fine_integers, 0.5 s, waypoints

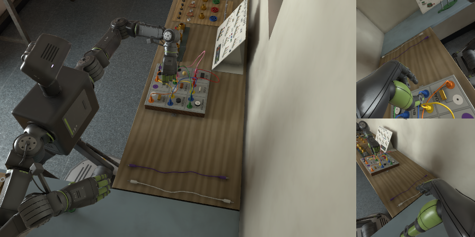R 322 -278 378, -31 38 -87, 77 64 1, 96, tips 15 -12 123, 21 106 124, 4 106 125, -13 107 122, -28 104 102. L 325 399 191, -8 -2 -100, -30 95 1, 14, tips 15 -26 125, 16 -67 125, 6 -43 74, -10 -40 66, -22 -39 60. Base. Camera 698 -531 1247, -18 56 -81, 94 33 2
32207,-27850,37801,-11278,-24077,-3059,9600,1495,-1206,12306,2111,10567,12423,396,10634,12532,-1253,10670,12162,-2815,10437,10222,32487,39934,19061,4698,-30232,98,1387,1507,-2642,12454,1556,-6736,12523,650,-4321,7414,-985,-4036,6593,-2161,-3868,5988,0,0,0

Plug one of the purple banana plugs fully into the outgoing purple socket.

32284,-27887,37769,-11278,-24077,-3062,9600,1492,-1200,12307,2112,10562,12425,393,10631,12533,-1256,10666,12164,-2816,10434,10224,33572,20995,13099,3580,-27189,709,1438,1533,-2620,12434,1530,-6770,12540,618,-4259,7407,-988,-4048,6574,-2122,-3912,5958,-5,18,-2
